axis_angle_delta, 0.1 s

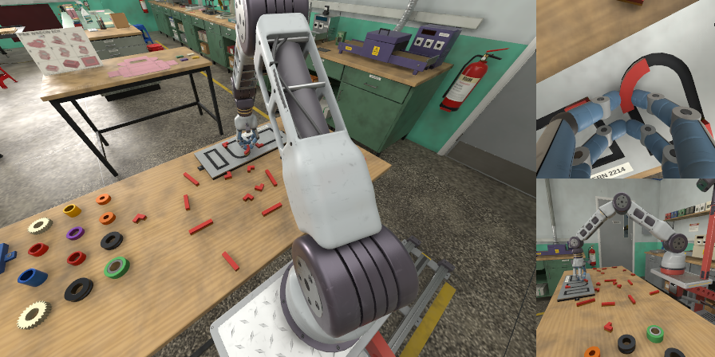R 896 -197 42, -1 1 -100, 39 92 1, 8, tips 18 -11 147, 18 13 147, -18 6 145, -18 -5 145. Base. Head -36 47. Camera 270 143 574, 55 -40 -74, -59 -81 0

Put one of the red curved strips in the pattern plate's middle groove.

position: 0.0 0.0 -0.7; gripper: 0.0; thumb: 0.0 1.3 -0.6; index: 0.0 -1.8 -0.8; middle: 0.0 -1.4 -0.7; ring: 0.0 1.4 -0.7
base: 0.0 0.0 0.0
head: 0.1 0.0
